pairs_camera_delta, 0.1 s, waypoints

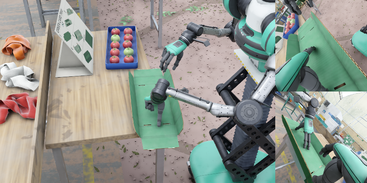R 150 -111 1610, -31 85 43, -69 11 -71, 64, tips 14 8 124, 23 87 125, 6 87 125, -10 40 66, -21 39 60. L 85 110 1488, -3 88 48, 13 48 -87, 96, tips 12 14 122, 26 -143 98, 3 -157 98, -10 -37 59, -21 -37 54. Base. Camera 1003, -2 -79 -61

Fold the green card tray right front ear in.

R: position x=+11 y=-9 z=+18 rotation rx=+0.7 ry=+0.0 rz=-0.3 grip=+1 thumb thumb_x=+0 thumb_y=-1 thumb_z=+0 index index_x=+0 index_y=+0 index_z=+0 middle middle_x=+0 middle_y=+0 middle_z=+0 ring ring_x=+0 ring_y=+0 ring_z=+0 little little_x=+0 little_y=+0 little_z=+0 | L: position x=+4 y=+13 z=+4 rotation rx=-3.4 ry=+1.2 rz=-0.5 grip=-1 thumb thumb_x=+3 thumb_y=-2 thumb_z=+1 index index_x=-1 index_y=+1 index_z=+1 middle middle_x=+3 middle_y=+13 middle_z=+14 ring ring_x=+0 ring_y=-1 ring_z=+0 little little_x=+1 little_y=+0 little_z=+0 | base forward=+0 left=+0 turn_left=+0.0
